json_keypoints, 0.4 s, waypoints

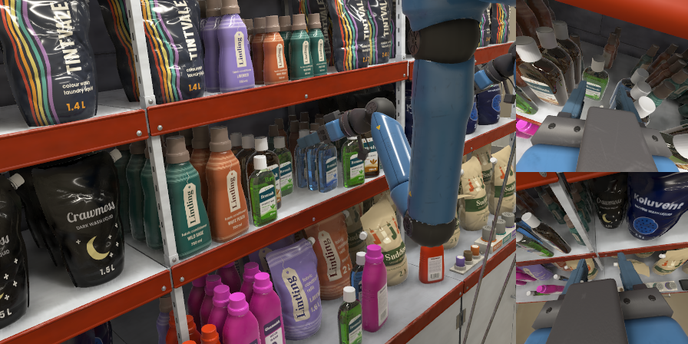R 546 -209 569, 72 35 -60, 44 -90 0, 57. L 542 281 518, 76 53 -37, 57 -82 0, 56. Base. Camera -627 782 810, 92 -27 -28, -31 -95 -8
{"right": {"points": [460.0, -251.8, 641.2, 529.0, -175.2, 568.8, 562.9, -243.8, 569.0]}, "left": {"points": [450.1, 217.2, 562.1, 563.4, 249.5, 517.7, 520.1, 311.9, 517.7]}, "base": [0.0, 0.0, 0.000]}

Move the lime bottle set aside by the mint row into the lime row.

{"right": {"points": [460.0, -251.7, 641.3, 528.9, -175.1, 568.9, 562.9, -243.7, 569.1]}, "left": {"points": [414.8, 135.7, 570.8, 529.3, 137.5, 518.5, 502.9, 208.8, 518.5]}, "base": [0.2, 0.0, 0.000]}
